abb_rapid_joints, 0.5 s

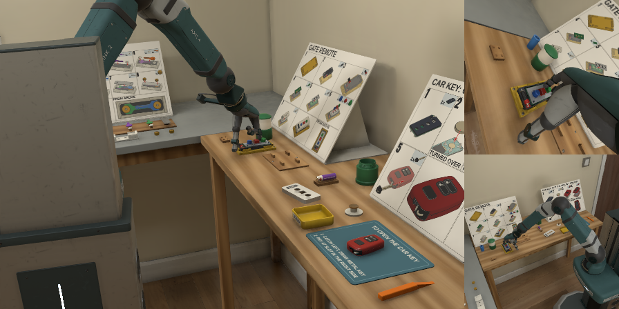R joints 49 36 103 4 0, 466 -445 33, 0 0 -100, 66 -76 0, 72, tips 15 -13 123, 16 105 123, 7 43 74. Torso joints 549. Base. Camera -1026 -207 514, 94 -12 -32, -15 -99 -7
MoveAbsJ [49.1,35.9,103.3,3.8,0.0], vmax, fine, tool0;
g_MoveTo 71.8;
Set_thumb [15.3,-12.5,122.7];
Set_index [15.6,105.3,123.3];
Set_middle [6.5,43.2,74.2];
Set_torso [549.3];
Set_base [0.0,0.0,0.0];

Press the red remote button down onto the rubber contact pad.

g_MoveTo 68.9;
Set_thumb [15.7,-12.3,122.8];
Set_index [14.8,98.6,125.1];
Set_middle [6.6,43.2,74.3];
Set_base [-0.1,0.0,0.0];
